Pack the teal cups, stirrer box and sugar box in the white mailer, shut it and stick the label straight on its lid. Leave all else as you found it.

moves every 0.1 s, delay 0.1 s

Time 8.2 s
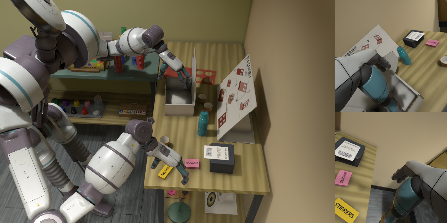C545 R504784443500600500591500459119t521486652i530630654m506630655e405761370 L508768569499600500409499542119t521513652i530370654m506370654e412772643

hold
R501494500e496510510 L500495500e500494503
R502484500499500499500e490520526 L501486500499500499500e501483507
R501476500e486520538 L501478500e501474509
R500477500499500499500e483516542 L500478500500500499500e500471508
R499485500500500500500e482516543 L499483500e499475507
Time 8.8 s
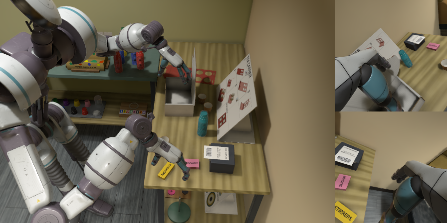C545 R505774442501600500591499460119t521486652i530630654m506630655e401768383 L508759569501600499409501542119t521513652i530370654m506370654e412762647

R497500501e484523543 L498495500501500501500e498483507
R497509501500500502500e489524532 L499504501501500502500e499491505
Re496514516
R501500500
hold
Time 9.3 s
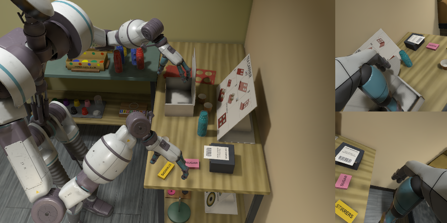C545 R504774443500600500592501460119t521486652i530630654m506630655e396776397 L508759569499600500409499542119t521513652i530370654m506370654e412757649

hold
Le500493505
Le500481514
Le500473520
Le500470521
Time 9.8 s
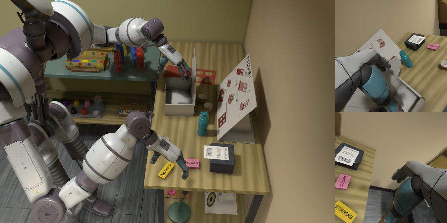C545 R504775443500600500591500460119t521486652i530630654m506630655e396776396 L508759569499600501409499542119t521513652i530370654m506370654e412751654

Le500470519
Le500470517
Le500474514
L500500500
hold
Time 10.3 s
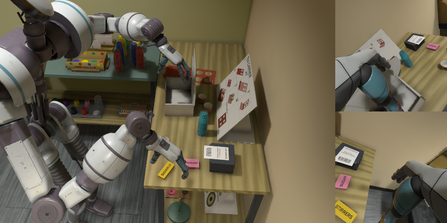C545 R504775443500600500592500460119t521486652i530630654m506630655e396776396 L508758569499600501409499542119t521513652i530370654m506370654e412738661

hold
hold
hold
B498502503
B493508512
B486515523
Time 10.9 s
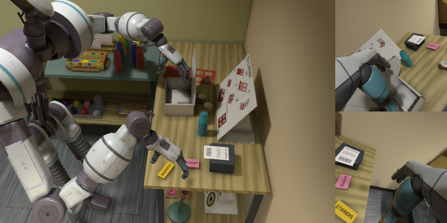C545 R504775445499600501592501461119t521486652i530630654m506630655e397776398 L507758571499600501409499541119t521513652i530370654m506370654e409737664

L499500504 B480521534
B475527542
B471530547
B469531549
B470531548
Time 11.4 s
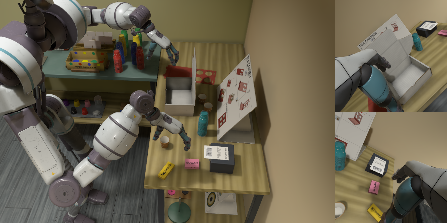C545 R505775486499600500597501476119t521486652i530630654m506630655e407776422 L488759611499600500403499526119t521513652i530370654m506370654e378738686

B473529545
B477524539
B482518530
B489512519
B495505508
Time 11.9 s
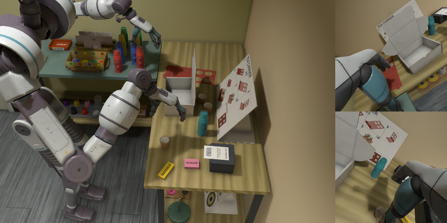C545 R501774519500600499599500488119t521486652i530630654m506630655e412776441 L468759641500600500401500514119t521514652i530370654m506370654e351738700

hold
hold
hold
hold
hold
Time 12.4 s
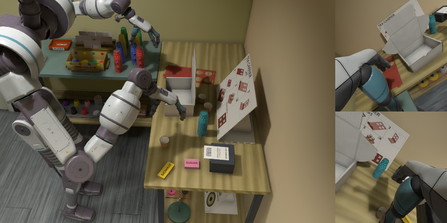C545 R501775519500600500599501489119t521486652i530630654m506630655e412776443 L468758641499600500401499513119t521514652i530370654m506370654e348737701

hold
hold
hold
R500502497t500503501i500497501m500497500 L506501501499500500500t500497501i500503501m500503500
R500504495500501500500t500506501i500493501m500493500 L513501503497501501500t500494501i500507501m500507500
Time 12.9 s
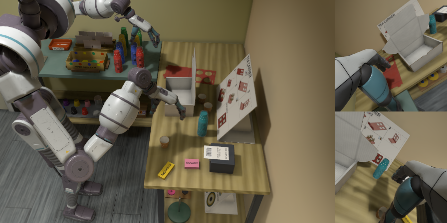C545 R501775519500600500599500489119t521487652i530629654m506630654e412776443 L468759641499600500401499513119t521513652i530371654m506370654e349737702

R500508490500503500500t500510501i500490501m500490500 L524503506494503502500t500490501i500510501m500510500
R500511484500505500500t500511501i500490500m500489500 L536504509492504502500t500489500i500510500m500511500
R501515478500506500500t500511500i500491500m500489500 L545506511489504503500t500489500i500509500m500511500
R501518474500507499500t500510500i500490500m500489500 L550506512487504503500t500490500i500510500m500511500
R500521470500507499500t500510500i500490500m500489500 L551507513486505503500t500494500i500504500m500505500
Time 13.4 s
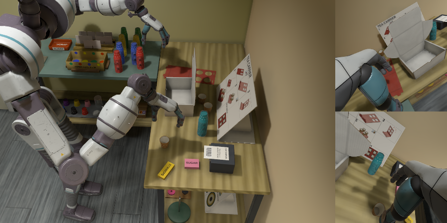C545 R501781510500600500598500479089t522503653i530613655m506613654e405777439 L488761645493598483402497520089t522497653i530387655m506387654e364731706

R499521471500507500500t500510500i500490500m500489500 L549507514487505503500t500494500i500503500m500505500
R499517475499507500500t500511500i500490500m500489500 L542506512488504503500t500499500i500499500m500501500e535472508
R500514480499506500500t500510500i500490500m500495500 L534505510490503502500t500492500i500505500m500503500e529477505
R500512483500504499500t500502500i500496500m500495500 L529505510491503501500t500499500i500500499m500501500
R499513483500504500500t500502500i500497500m500496500 L527506509492503502500i500503500m500502500
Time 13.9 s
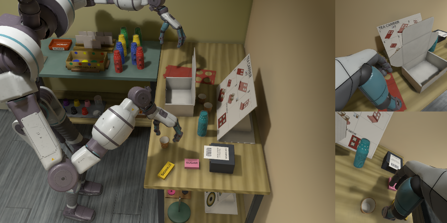C545 R501791497500600500595500469062t522517654i530598655m506600655e396778433 L508765651485592464404496529077t522489653i530392655m506392654e383720709

R499511483500504500500t500498500m499500500e491500491 L527504509492503502500i500501500
R501511483500504499500t500507499i500494499m500499499e491499491 L528504509492503501500
R500513483500505499500t500500499i500499500m500499500e490500493 L528507509491503502500e529530481
R500512482500505500500t500501500m501500500 L531505510491503502500e537539471
R500514480500505500500t500499500m500499500 L534507511490504503500e546544461
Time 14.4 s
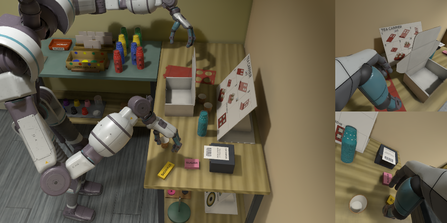C545 R501796489501600500592499461057t522519653i530595655m506598654e391778430 L522766655480585452406497535078t522491653i530393655m506393654e395729703

R500516477500506500500t500501500m500499500 L537509510489504504500e553536457
R500519474500507500500t500501500 L539510510489504504500e557518461
R500518473499507499500 L538507510490504503500e557504463
R499517477499506499500 L528505508493503502500e545497472
R499513481500505500500 L516504504496502501500
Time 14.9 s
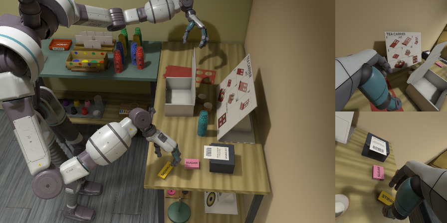C545 R501806475501600499587499450057t522519653i530596655m506597654e383778425 L542770660470571437409500542078t522491653i530393655m506393654e428743679

R499508487 L506502503
R499504493500502499500
R499503497 L500500501501500500500
hold
hold
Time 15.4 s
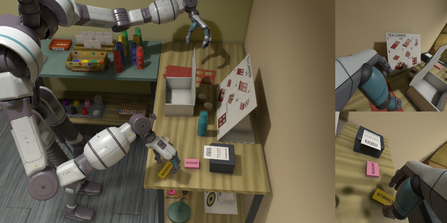C545 R501809471501600500585499447057t522519653i530596655m506597654e381779425 L544770660469571436410500543078t522491653i530393655m506393654e432742677

hold
R500503500
R500508500
R500514500
R500516500
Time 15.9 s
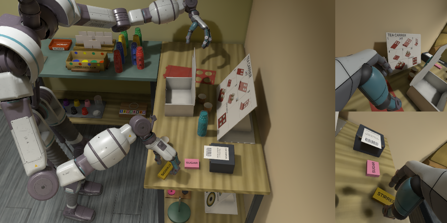C545 R501812471501600499585499447057t522519653i530596655m506597654e380779425 L544771660469571436410500543078t522491653i530393655m506393654e432742677

R500515500
R500512500
R500509500
R500506499
R500506499
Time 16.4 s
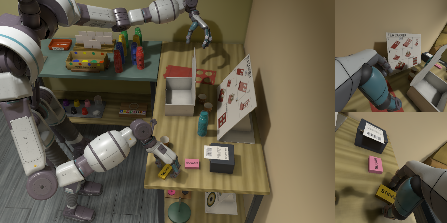C545 R501817471501600500585499447057t521519653i530596655m506597654e379780426 L544770661470571436410500543078t522491653i530393655m506393654e432742677

hold
hold
hold
R499503500t500502500i500498499m500499500
R499501500t500505500i500494499m500495500
Ri500495500
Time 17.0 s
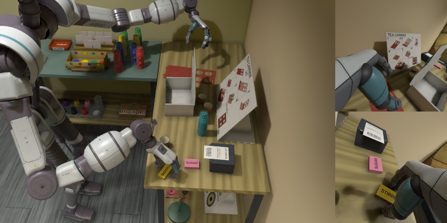C545 R501817471501600500585499447055t522520653i530595654m506596654e379780426 L544771661469571436410500543078t522491653i530393655m506393654e432742677

Rt500505500i500496500m500495500
R500501499i500496500m500495500
Rt500504500i500496500
Rt500504500i500496500m500495500
Rt500504500i500496500m500496500
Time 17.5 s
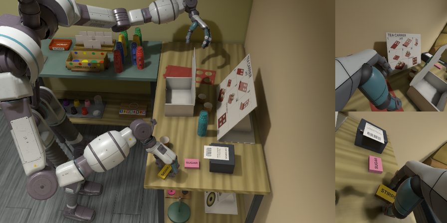C545 R501817471501600500585499447044t522523653i530588654m506588654e379780426 L544770661470571436410500543078t522491653i530393655m506393654e432742678

Rt500505500i500496500m500496500
Rt500505500i500496500m500495500
Rt500505500i500496500
Rt500506500i500496500m500495500
R500500499t500501500i500496500m499500500
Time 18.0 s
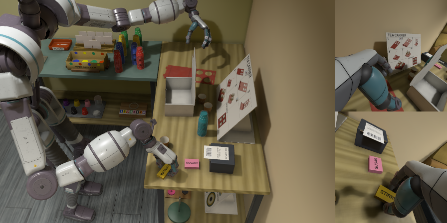C545 R501817471501600500585499447035t522526654i530582654m506581655e379780426 L544770661469571436410500543078t522491653i530393655m506393654e432742677

R500498499t500504499i500499500m500500499
R501491500t500508498i500498499m500499499
R501482503500499500500t501512498i500496499m500497499
R502476514500497500500t500510498e513496500
R503475527499495501500i500494499m500496499e519498505
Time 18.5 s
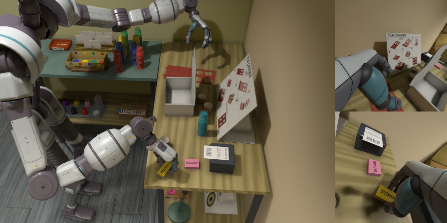C545 R502810473502600500586499449033t522529653i530582655m505582654e381779426 L544770660469571436410500543078t522491653i530393655m506393654e432742678

R505474539500493501500i500493498m501495499e524501514
R506475546500493500500e526503520
R505477549500493500500e527504523
R505480551500493500500e528504525
R505483551500493500500e528503527
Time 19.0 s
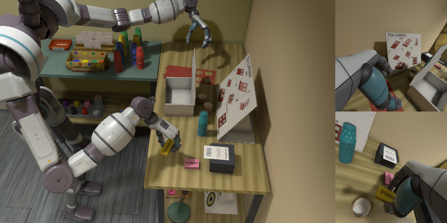C545 R504798497502600499592498460033t521528653i530581654m506581654e395781436 L544771660469571436410500543078t522491653i530393655m506393654e432742677

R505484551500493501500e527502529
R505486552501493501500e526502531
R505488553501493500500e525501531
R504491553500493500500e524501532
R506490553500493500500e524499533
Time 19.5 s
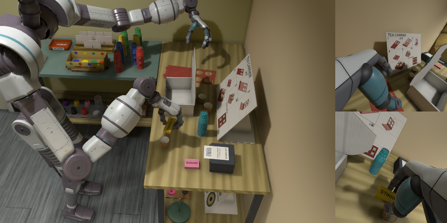C545 R506790525501600499596499472033t521528653i530581654m506581654e410781453 L544771660469571436410500543078t522491653i530393655m506393654e432742677

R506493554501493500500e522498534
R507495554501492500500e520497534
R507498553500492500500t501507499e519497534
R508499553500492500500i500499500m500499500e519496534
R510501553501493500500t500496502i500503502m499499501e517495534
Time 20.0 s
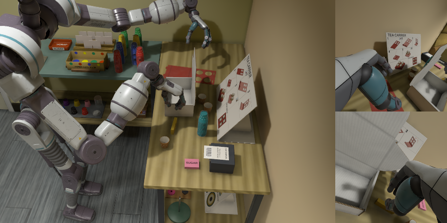C545 R510788551501600499599499485018t522538651i530575653m506577653e419780468 L544771660469571436410500543078t522491653i530393655m506393654e432741677

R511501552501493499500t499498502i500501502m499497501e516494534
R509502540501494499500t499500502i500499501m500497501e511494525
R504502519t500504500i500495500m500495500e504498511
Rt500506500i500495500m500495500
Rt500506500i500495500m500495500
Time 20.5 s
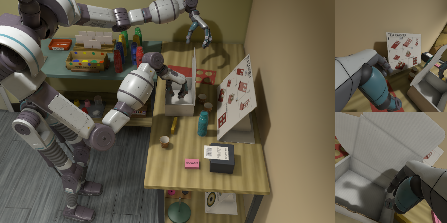C545 R513789571501600500600499494015t522538653i530574655m506573655e426777483 L544771661469571436410500543078t522491653i530393655m506393654e432741677

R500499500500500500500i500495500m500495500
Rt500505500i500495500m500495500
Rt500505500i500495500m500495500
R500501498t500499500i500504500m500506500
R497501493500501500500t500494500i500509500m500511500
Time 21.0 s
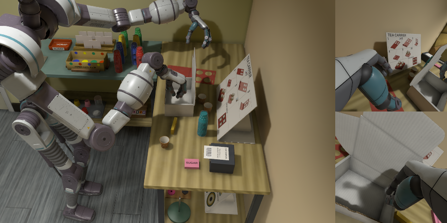C545 R513789571501600500600499494001t522546653i530567655m506566655e426777483 L544771661469571436410500543078t522491653i530393655m506393654e432742677

R494501486500502500500t500490500i500513500m500514500
R492501475500504500500t500489500i500513500m500512500
R492504465500506500500t500488500i500512500m500511500
R494511458500507500500t500488500i500511500m500511500e483507471
R495520457500507500500t500488500i500511500m500511500e480507469
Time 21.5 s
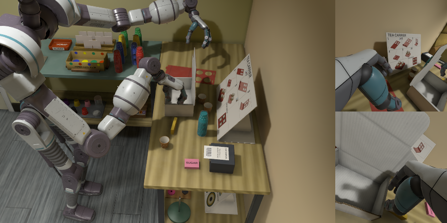C545 R510790559502600500599498487033t522531653i530585655m506585655e422780476 L544771661469571436410500543078t522491653i530393655m506393654e432742677

R496530461500505500500t500489500i500510500m500511500
R496535468500504500500 L500500500
R497532477500503500500
R497527487
R494524495
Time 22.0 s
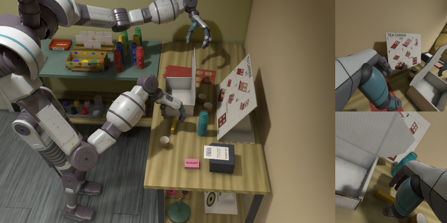C545 R508807541501600500598499479058t521519653i530597655m506597655e408785462 L544770660470571436410500543078t522491653i530393655m506393654e432741677

R490520501e489505496
R486509503e492504497
R485500504e493503498
R487497503
R490497502
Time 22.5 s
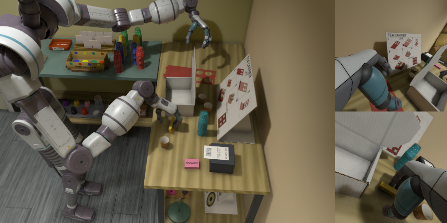C545 R502811542502600500598498479058t521519653i530597655m506597655e403787460 L544770661470571436410500543078t522491653i530393655m506393654e432741678

R494499501
hold
hold
R506504498
R510508497
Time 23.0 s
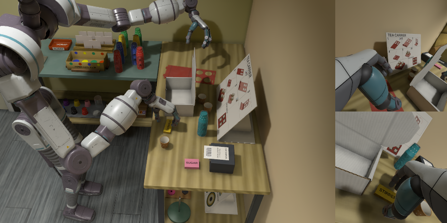C545 R500811542502600500598498479058t521519653i530597655m506597655e403787460 L544770660469571436410500543078t522491653i530393655m506393654e432741677

R508512497
R504514499500499500500
R501514500
R500510500
hold
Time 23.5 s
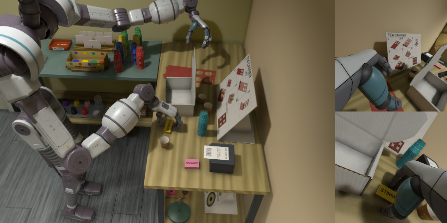C545 R503817541501600500598499480058t521519653i530597655m506597655e402788461 L544770660469571436410500543078t522491653i530393655m506393654e432742677

R499505499
hold
hold
R500503500t500503500i500498500m500498500
R500501500t500506500i500495500m500495500
R500500500
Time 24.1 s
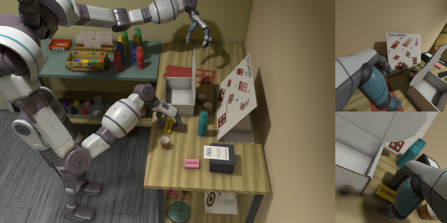C545 R503817541501600501598500480056t521519653i530596655m506596655e402788461 L544771660469571436410500543078t522491653i530393655m506393654e432742677

Ri500495500m500495500
Rt500504500i500495500m500495500
Rt500504500i500495500m500495500
Rt500504500i500494500m500495500
Rt500505500i500494500m500495500
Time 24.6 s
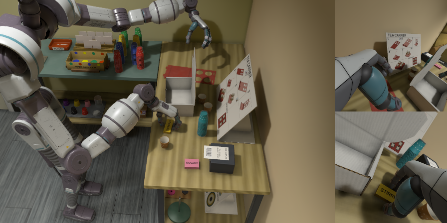C545 R503817541501600500598499480042t521525653i530588655m506588655e402788461 L544770661470571436410500543078t522491653i530393655m506393654e432741677

Rt500505500i500494500m500495500
Rt500505500i500494500m500495500
Rt500501500i500499500m500495500
Rt500503499i500498499m500500499
R500498500t500507499i500496499m500499499
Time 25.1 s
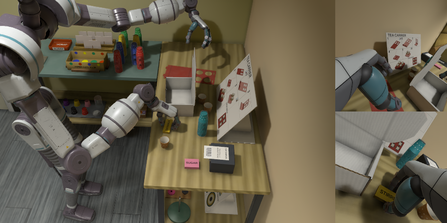C545 R503817541501600500598499480035t521527654i530582655m506582655e402788461 L544770661469571436410500543078t522491653i530393655m506393654e432741677

R500494500t500511498i500494498e504497498
R501485500t501511498i500493498m500497499e507496498
R501475500t501511498i500492498m500496499e510495499
R503464502500498500500
R506455505500497500500
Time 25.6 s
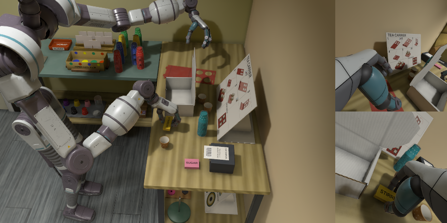C545 R503809541502600500598499480033t521529653i530581654m506583654e405786460 L544771660469571436410500543078t522491653i530393655m506393654e432742677

R508452513500496500500
R509454522500495500500e531486517
R509467536500494501500e531487526
R509482546499494501500e527490534
R510497552499494500500e520493537
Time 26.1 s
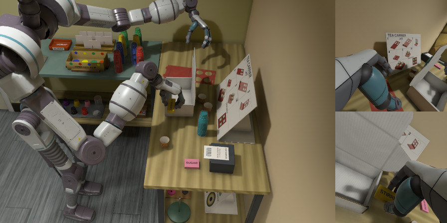C545 R508787556501600500600499490033t521529653i530581655m506582654e421779472 L544770660469571436410500543078t522491653i530393655m506393654e432741677

R512505552500495500500e516494536
R514509548501496500500e514494534
R515509541501496499500
R513505529501497499500
R509502517
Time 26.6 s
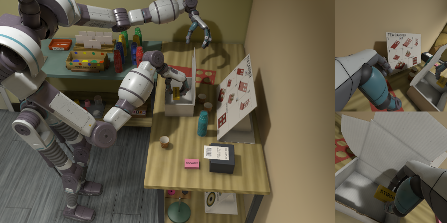C545 R515790580501600500600499498033t521529653i530581655m506582654e429776489 L544771661469571436410500543078t522491653i530393655m506393654e432742678

R505501507
hold
hold
hold
R500506501
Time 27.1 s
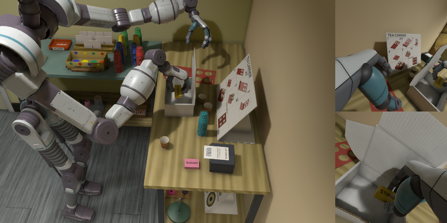C545 R516790581502600500600498498033t521529653i530581655m506582654e429775490 L544770660469571436410500543078t522491653i530393655m506393654e432742677

R500513501
R500522502
R501530502
R500535501e491506496
R500535500
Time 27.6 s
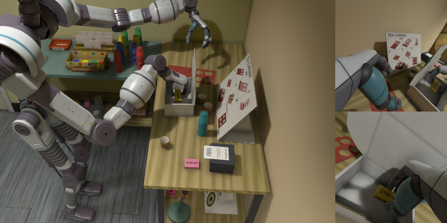C545 R517801582501600500600499498033t521529653i530581655m506582654e426778491 L544770661469571436410500543078t522491653i530393655m506393654e432742678

R500531499
R499526500500499500500
R500517500
R500511500t501508499i500495499m500498499
R500507500t500503500i500498500m500499500
